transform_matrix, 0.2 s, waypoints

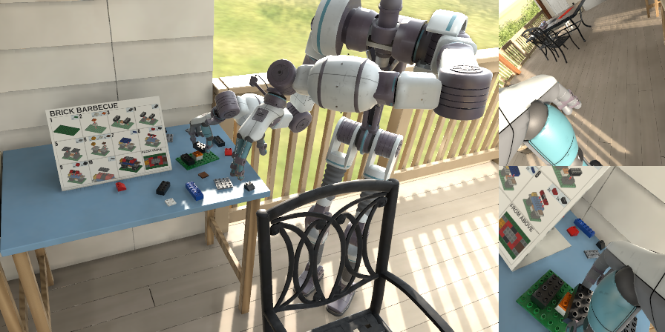R 348 -564 855, 1 -2 -100, -15 -99 2, 38, tips 21 18 153, 21 95 154, 9 56 78. L 682 -127 1125, 0 0 -100, -100 0 0, 119, tips 21 13 152, 30 -130 154, 6 -130 154. Base. Camera 1585 393 1803, -72 -42 -56, -54 84 7
right matrix: 0.989 -0.150 0.010 0.348 -0.150 -0.989 -0.018 -0.564 0.013 0.017 -1.000 0.855; gripper: 0.038; thumb: 0.021 0.018 0.153; index: 0.021 0.095 0.154; middle: 0.009 0.056 0.078
left matrix: 0.000 -1.000 -0.001 0.682 -1.000 0.000 0.001 -0.127 -0.001 0.001 -1.000 1.125; gripper: 0.119; thumb: 0.021 0.013 0.152; index: 0.030 -0.130 0.154; middle: 0.006 -0.130 0.154
base: 0.000 0.000 0.000

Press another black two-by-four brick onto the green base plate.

right matrix: 0.948 -0.319 -0.010 0.313 -0.319 -0.948 -0.015 -0.561 -0.004 0.017 -1.000 0.837; gripper: 0.023; thumb: 0.023 0.043 0.149; index: 0.025 0.071 0.150
left matrix: 0.001 -1.000 0.000 0.682 -1.000 -0.001 0.001 -0.127 -0.001 0.000 -1.000 1.126
